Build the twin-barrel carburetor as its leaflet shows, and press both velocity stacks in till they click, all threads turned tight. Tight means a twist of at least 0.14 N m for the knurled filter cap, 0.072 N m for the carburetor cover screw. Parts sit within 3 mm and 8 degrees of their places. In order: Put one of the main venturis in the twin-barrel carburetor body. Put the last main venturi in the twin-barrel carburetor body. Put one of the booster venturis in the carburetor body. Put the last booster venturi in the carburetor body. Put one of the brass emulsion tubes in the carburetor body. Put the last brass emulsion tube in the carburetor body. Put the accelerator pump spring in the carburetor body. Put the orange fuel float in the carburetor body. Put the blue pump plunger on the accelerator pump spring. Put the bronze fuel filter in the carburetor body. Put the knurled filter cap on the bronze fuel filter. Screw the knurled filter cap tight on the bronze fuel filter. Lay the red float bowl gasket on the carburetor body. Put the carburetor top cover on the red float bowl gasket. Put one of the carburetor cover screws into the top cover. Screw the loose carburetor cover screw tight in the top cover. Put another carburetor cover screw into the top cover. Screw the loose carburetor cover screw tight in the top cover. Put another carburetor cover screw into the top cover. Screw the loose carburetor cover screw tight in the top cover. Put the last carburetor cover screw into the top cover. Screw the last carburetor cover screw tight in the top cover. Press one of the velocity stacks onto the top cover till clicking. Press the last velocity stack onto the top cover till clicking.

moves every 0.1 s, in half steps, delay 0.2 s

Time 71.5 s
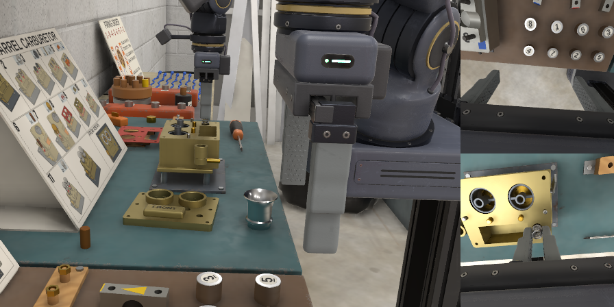C517 R490560499500600500498500600015e520435529 L516538333500600500497500600110e548436391

R501504502
hold
hold
hold
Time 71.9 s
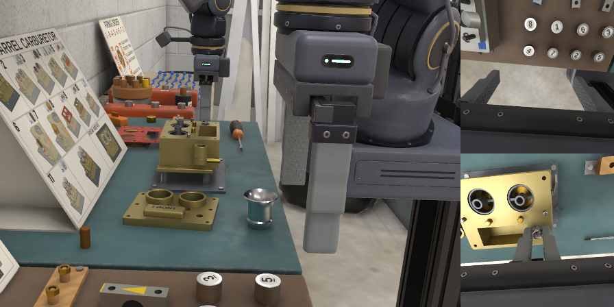C517 R490561499500600500498500600015e519435528 L516538333500600500497500600110e548436391

R503508501
R503514501
R501510502
hold
hold
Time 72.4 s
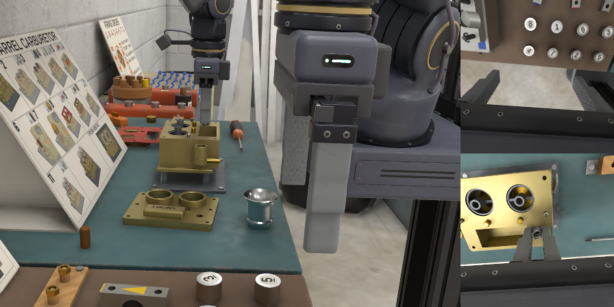C517 R490563499500600500498500600015e517436527 L516538333500600500497500600110e548436391

hold
R503500501500500500515
hold
hold
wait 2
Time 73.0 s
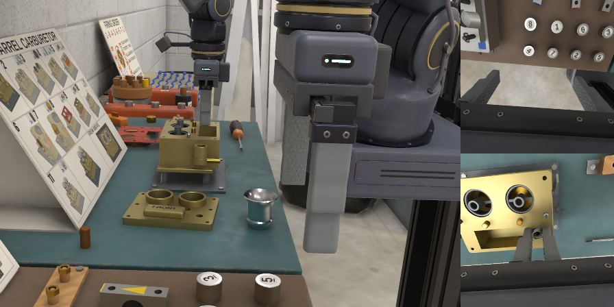C517 R490563499500600500498500600016e517436527 L516538333500600500497500600110e548436391

hold
R502488504
R499468507500498500500
R489464520500490500500
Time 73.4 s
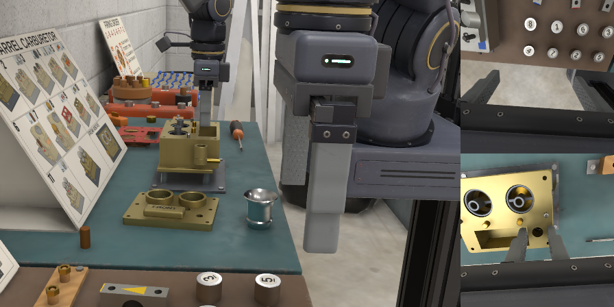C517 R490563499500600500498500600030e518436527 L516538333500600500497500600110e548436391

R473474539500476500500
R458488561500470500500
R446498572500470500500
R443504578500474500500
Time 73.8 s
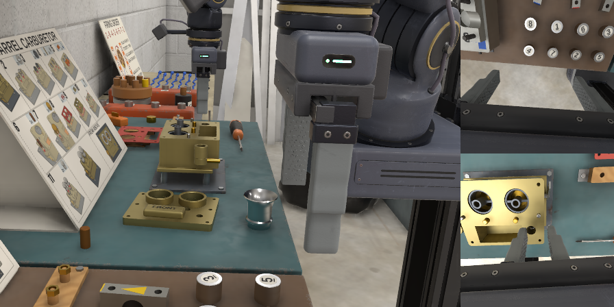C517 R486557505500600500486500599030e520435537 L516538333500600500497500600110e548436391

R441508581500476500500
R442510580500478500500
R441512583501478502500
R441512583501480502500
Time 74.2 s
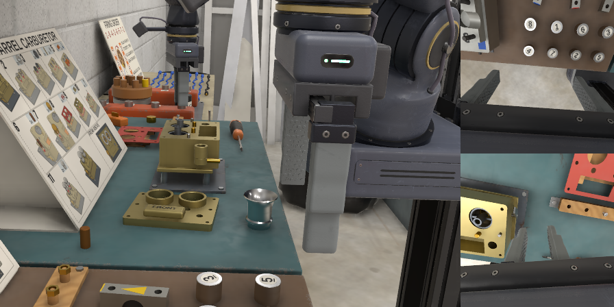C517 R472558522501600500467500594030e515439547 L516538333500600500497500600110e548436391

R441514581501480502500
R442514580500480500500
R443516578500480500500
R442516580501480502500
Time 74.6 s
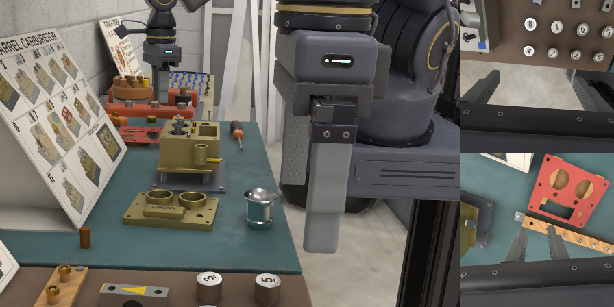C517 R459561539500600500452500588030e509446556 L516538334500600500497500600110e548436391

R442516578501482502500
R442518578501480502500
R442520578500478500500
R446518574500478500500
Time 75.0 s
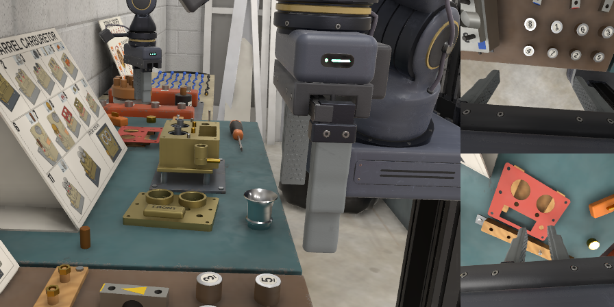C517 R446565557500600500440500580030e503455564 L516538334500600500497500600110e548436391

R449518571501480502500
R454518562501478502500
R461516553501478502500
R466516544501480502500
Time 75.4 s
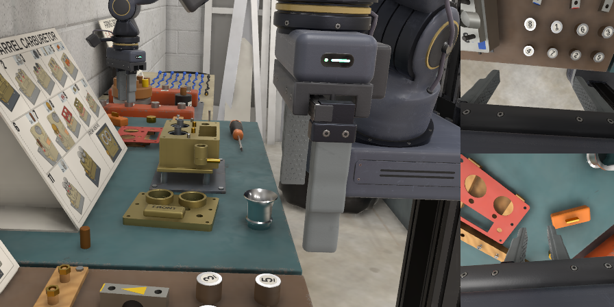C517 R434569573501600500427501569030e497467570 L516538334500600500497500600110e548436391

R476516536501482502500
R486512523500488500500
R493504509
hold
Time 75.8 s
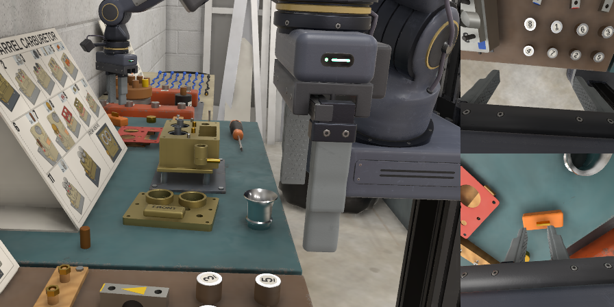C517 R427573582500600500418501557030e494476573 L516538334500600500497500600110e548436391

R502496499501500502500
R503498501
hold
R500508500500502500509
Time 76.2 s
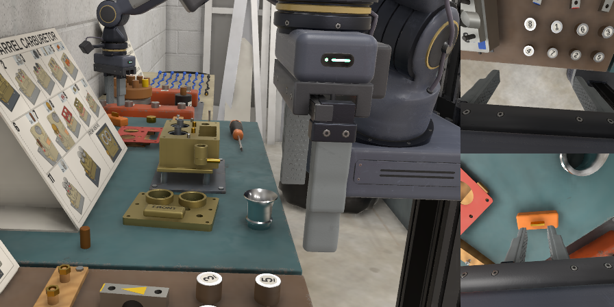C517 R426573582500600500417500556030e494476573 L516538334500600500497500600110e548436391

R497524499
R499534498500502500500
R502532499
R502520499
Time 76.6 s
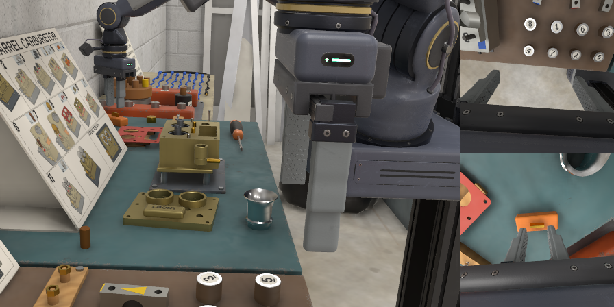C517 R426577582500600500418500557038e493479573 L516538334500600500497500600110e548436391

hold
R501500502
hold
hold
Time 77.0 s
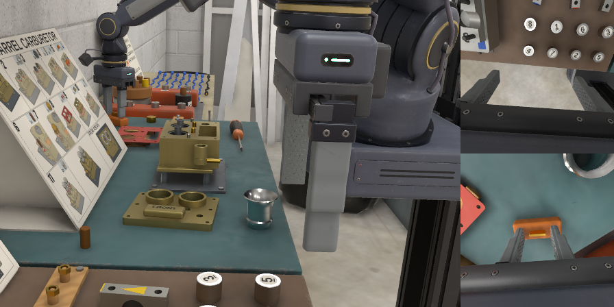C517 R426581582500600500418500557039e492481573 L516538334500600500497500600110e548436391

R502498499500500500494
hold
R502498499500500500494
R503498501500500500494
R503500501501500502494
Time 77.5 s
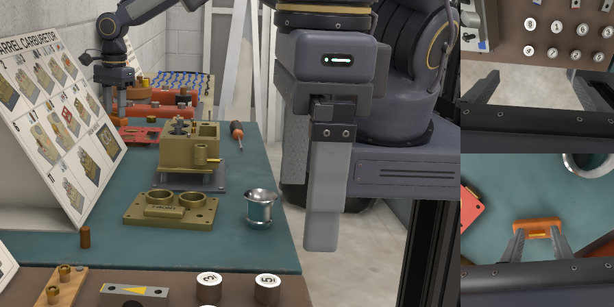C517 R426581582500600500418500557033e492481573 L516538334500600500497500600110e548436391

hold
R500498500500500500494
hold
R502500499498500501494
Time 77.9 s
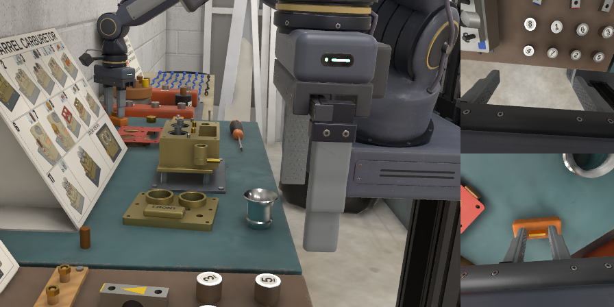C517 R426581582500600500418500557029e492481573 L516538334500600500497500600110e548436391

hold
R503498501500500500494
hold
R503498501500500500494
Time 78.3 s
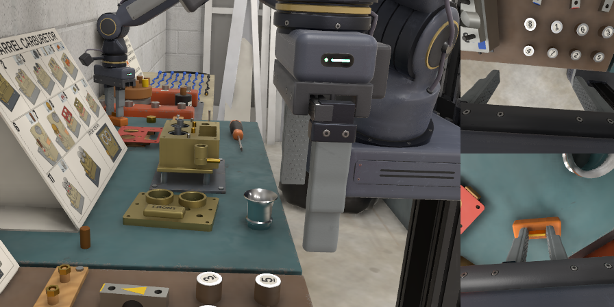C517 R426581582500600500418500557024e492481573 L516538334500600500497500600110e548436391

hold
R505492496500504500494
R511480485500510500500
R522470469500516500500
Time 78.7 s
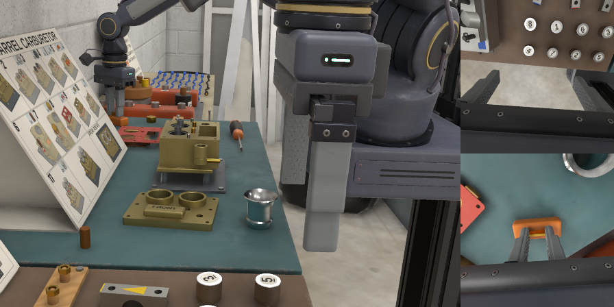C517 R426581582500600500419500558023e492480573 L516538334500600500497500600110e548436391

R535468453500522500500
R544466439500524500500
R553462424500524500500
R557464422499522498500e528438473
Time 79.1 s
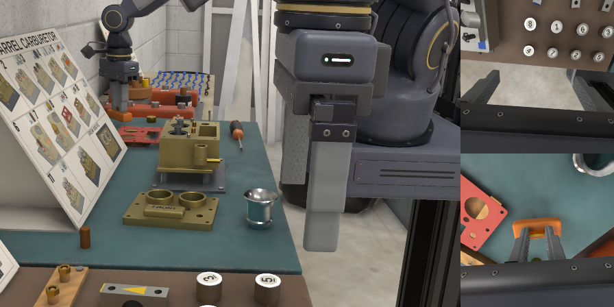C517 R433574572499600500429500570023e496468569 L516538334500600500497500600110e548436391

R557464418499522498500
R559466417500520500500
R561466416500518500500
R561466416499518498500
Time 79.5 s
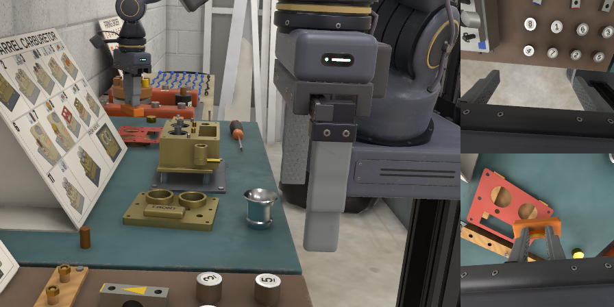C517 R445566554500600500441499581023e503454561 L516538334500600500497500600110e548436391

R557468418499518498500
R558470415499518498500
R560470415500518500500
R561470416498518501500
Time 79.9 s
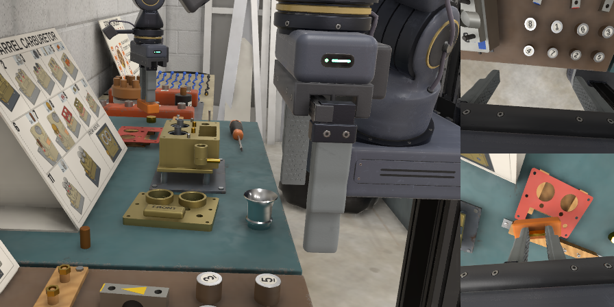C517 R458559535500600500453500588023e510444552 L516538334500600500497500600110e548436391

R561472416497518499500
R559476417499518498500
R559478417500518500500
R559480417500520500500
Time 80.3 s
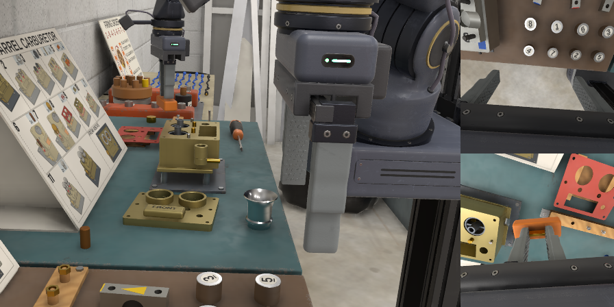C517 R471553516500600500466500594023e517437544 L516538334500600500497500600110e548436391

R559482417499520498500
R558488420499522498500
R553494428498522501500
R545504440498522501500
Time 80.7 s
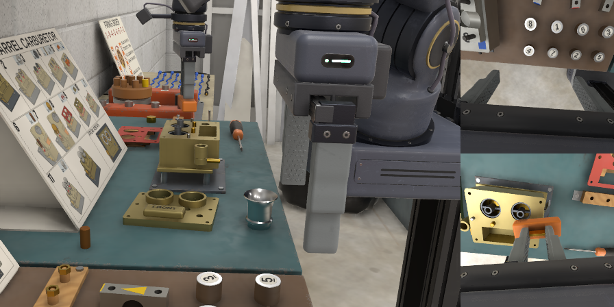C517 R484550497500600501481499598023e522434534 L516538333500600500497500600110e548436391

R538512450499524498500
R527520465499518498500
R515526483
R507522495498502501500
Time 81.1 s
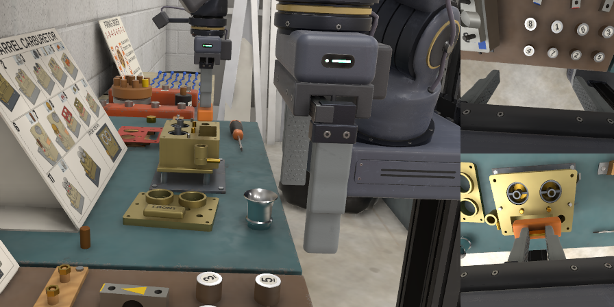C517 R491552486501600501497499600023e522433525 L516538333500600500497500600110e548436391

hold
R501500502
hold
hold
R502504504
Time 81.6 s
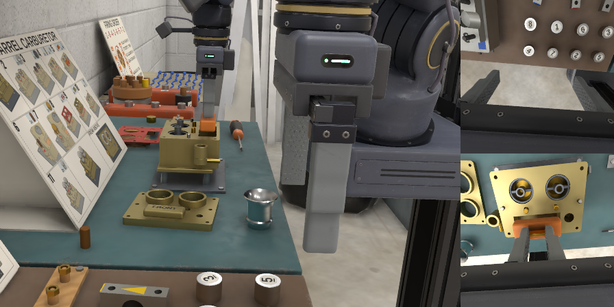C517 R492555485500600500498500600023e521434523 L516538333500600500497500600110e548436391

R503510503
R503508501
R501506502
R501504502
R502504504
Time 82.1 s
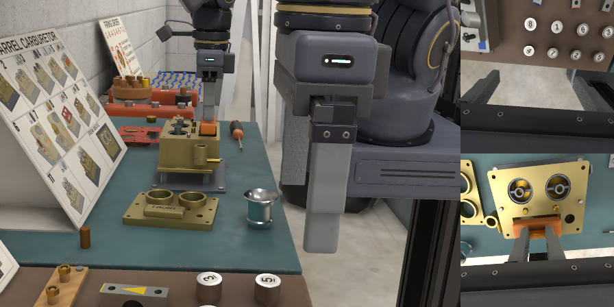C517 R492557485500600500498500600023e520435522 L516538333500600500497500600110e548436391

hold
R503500501
hold
hold
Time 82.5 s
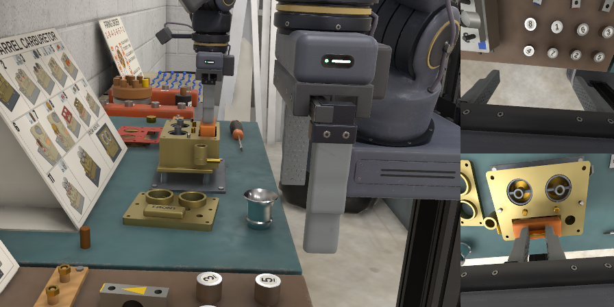C517 R492558485500600500498500600023e519435522 L516538333500600500497500600110e548436391

R501510502
R502520504
R501524502
R503526501
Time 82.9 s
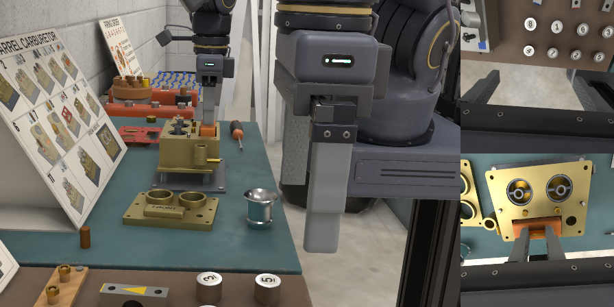C517 R492560485500600500498500600023e518436520 L516538333500600500497500600110e548436391

R503524501
R503518503
hold
R501502502
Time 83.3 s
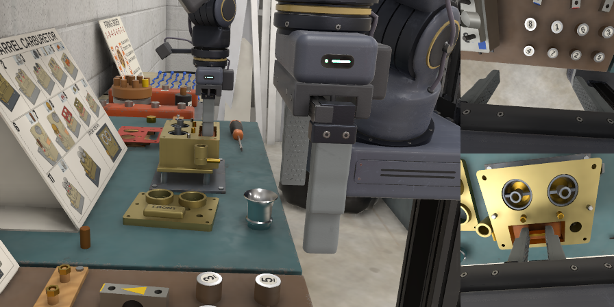C517 R492566485500600500498500600023e515439517 L516538333500600500497500600110e548436391

R501500502
hold
R503498501500500500510
R503498501500500500508
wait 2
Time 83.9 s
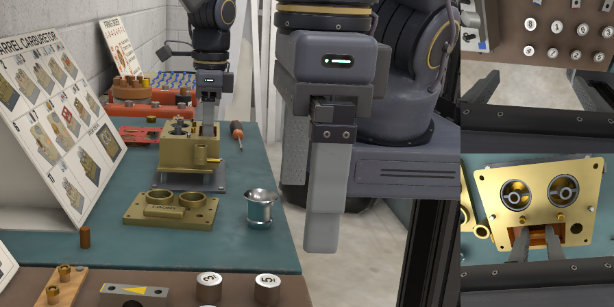C517 R492566485500600500498500600023e515439516 L516538333500600500497500600110e548436391

hold
hold
R502496504
R500480506
R502462514
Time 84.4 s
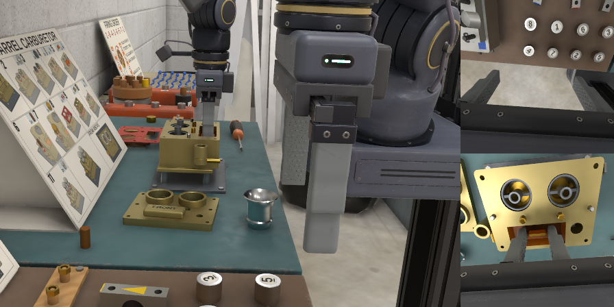C517 R492566485500600500498500600031e515439517 L516538333500600500497500600110e548436391

R502466542
R500478574
R498488594
R498496605
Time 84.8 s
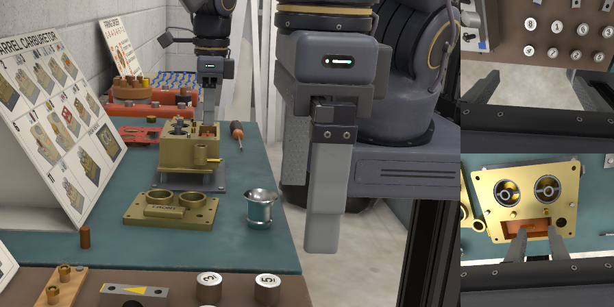C517 R492559494500600500498500600031e520435526 L516538333500600500497500600110e548436391

R500502604
R498504605
R498506605
R500508604
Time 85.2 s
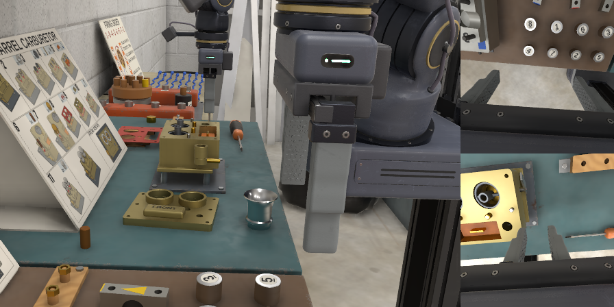C517 R491559517500600500498500600031e523433541 L516538333500600500497500600110e548436391

R501508606
R499510607
R497510603
R498512605
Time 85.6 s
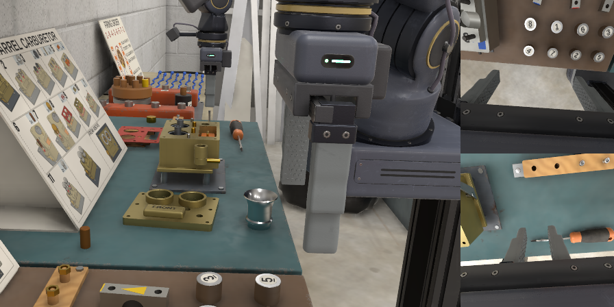C517 R491561540501600500498500600031e526434553 L516538334500600500497500600110e548436391

R499512602
R499514602
R499514598
R500514589
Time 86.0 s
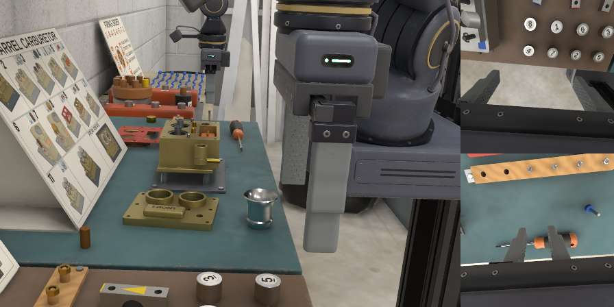C517 R490564563500600500498500600031e528437563 L516538334500600500497500600110e548436391

R499514576
R500514567501500502500
R499512555
R500512541
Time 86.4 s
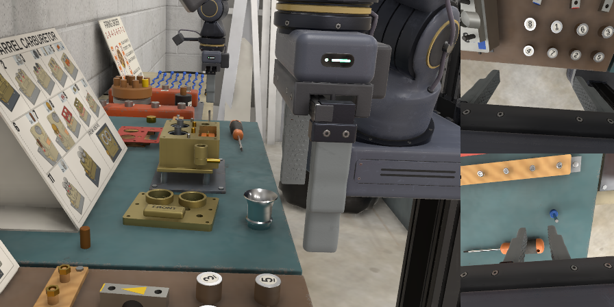C517 R490568580500600500498500600031e527441570 L516538334500600500497500600110e548436391

R501508523
hold
hold
hold
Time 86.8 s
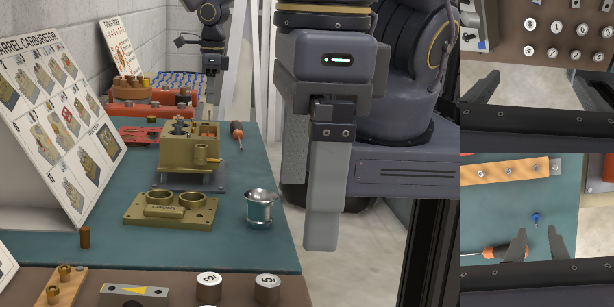C517 R489570586500600500498500600031e526443573 L516538334500600500497500600110e548436391

hold
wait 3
R501514497500500500494
R499528498
R499530498500500500494
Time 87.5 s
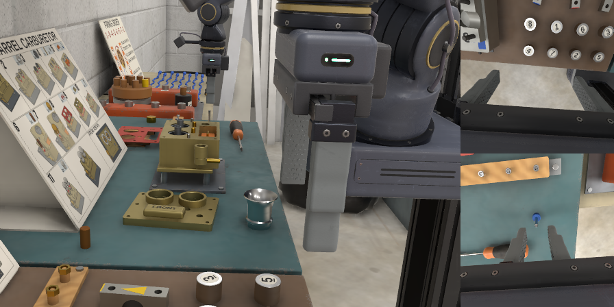C517 R489570585500600500498500600031e525444573 L516538334500600500497500600110e548436391

R502528499
R503524501
R503518501500500500495
hold
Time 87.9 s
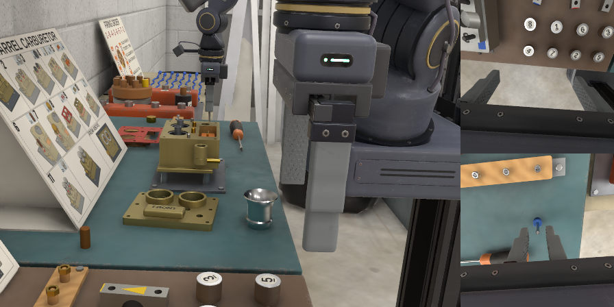C517 R489577585500600500498500600025e521448575 L516538334500600500497500600110e548436391

R502502499
hold
hold
hold
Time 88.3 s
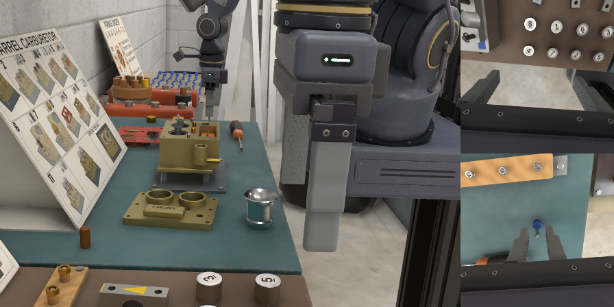C517 R489579585500600500498500600020e520448575 L516538334500600500497500600110e548436391

hold
R501498502500500500480
hold
hold
R502500499
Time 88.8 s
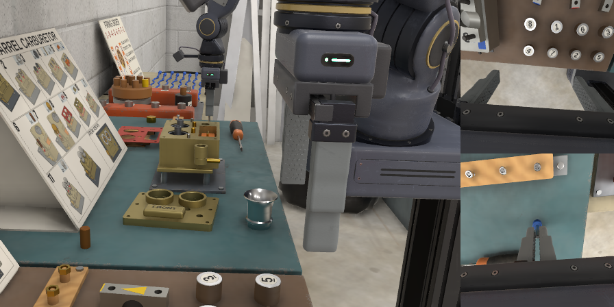C517 R489578585500600500498500600005e520448575 L516538334500600500497500600110e548436391

R502492495
R503480486
R502472469
R503470449
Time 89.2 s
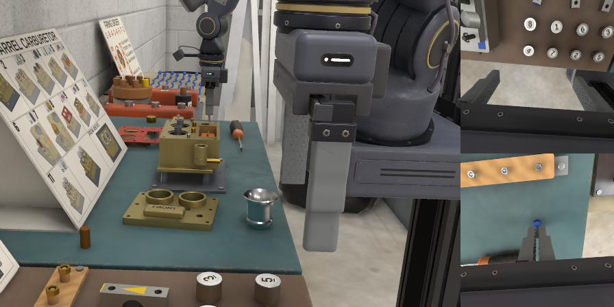C517 R489577584500600500498500600005e521447574 L516538334500600500497500600110e548436391

R503468434
R502466421
R502464410
R503464408
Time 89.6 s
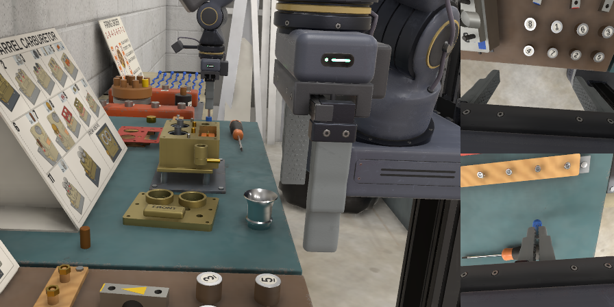C517 R489570569500600500498500600005e523440565 L516538334500600500497500600110e548436391

R503464408
R504466405
R503468408e516484472
R504470410
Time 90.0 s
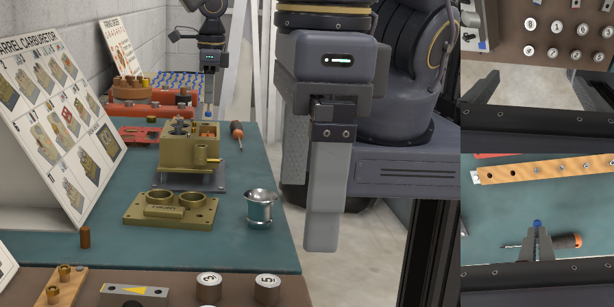C517 R490562549500600501498499600005e527435555 L516538334500600500497500600110e548436391

R503470408
R502470406
R502472406
R504476410
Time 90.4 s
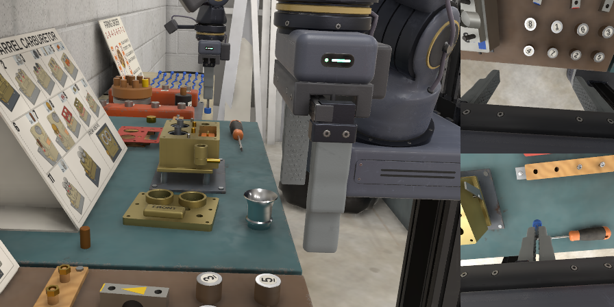C517 R490555528500600501498499600005e529432548 L516538334500600500497500600110e548436391

R502480417
R503484423
R502490432
R502496443
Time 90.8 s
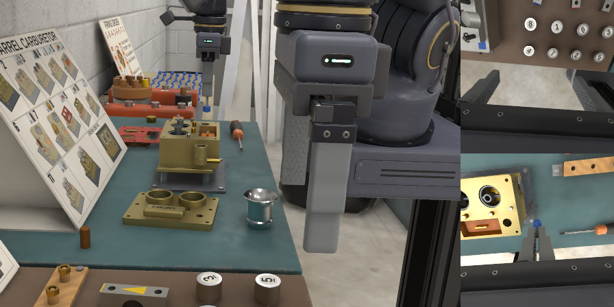C517 R490551509500600501498499600005e528431540 L516538333500600500497500600110e548436391

R503506460
R502516478
R501514491
R501506497
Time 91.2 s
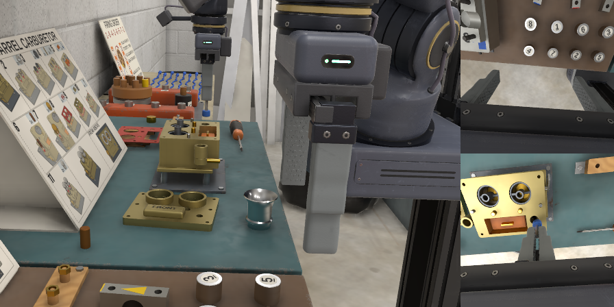C517 R490552499500600500498500600005e525432534 L516538333500600500497500600110e548436391

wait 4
R502500504
hold
hold
hold
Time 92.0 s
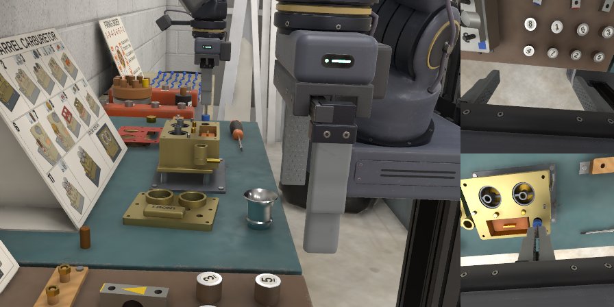C517 R490553499500600500498500600005e524432533 L516538333500600500497500600110e548436391

R503504503
R502510504
R501510502
R501506502
R503504501
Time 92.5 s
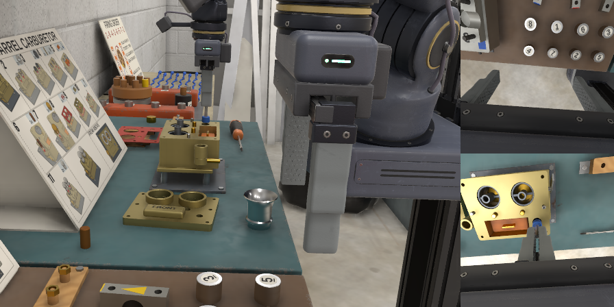C517 R490555499500600500498500600005e523433532 L516538333500600500497500600110e548436391

R503504501
hold
hold
hold
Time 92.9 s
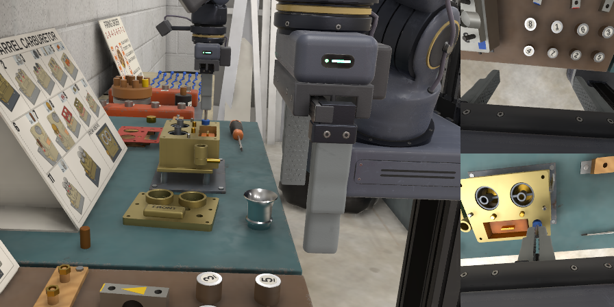C517 R490556499500600500498500600005e522433532 L516538333500600500497500600110e548436391

R502506504
R502514504
R503516501
R503514501
hold
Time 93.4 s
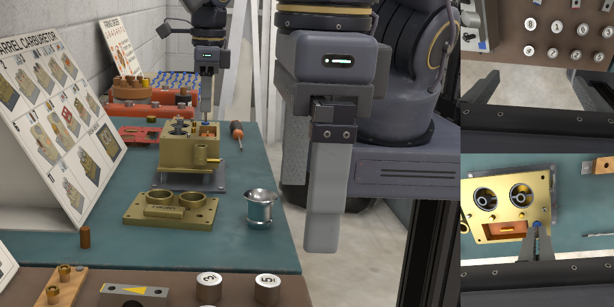C517 R490558499500600500498500600005e520434530 L516538333500600500497500600110e548436391

hold
hold
R501500502500500500515
hold
hold
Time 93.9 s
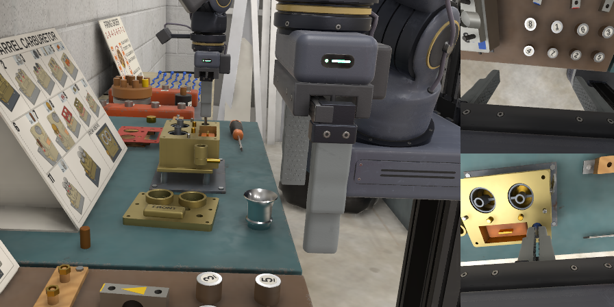C517 R490559499500600500498500600005e520435530 L516538333500600500497500600110e548436391

hold
hold
hold
R503486501
